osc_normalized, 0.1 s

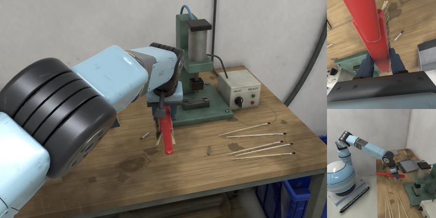R 220 -943 875, 23 -33 -92, 82 58 0, 40. Camera -240 -218 1424, 46 -72 -53, -85 -53 -2

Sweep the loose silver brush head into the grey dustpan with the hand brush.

[0.015, -0.021, -0.040, -0.001, 0.012, 0.060, 0.35]
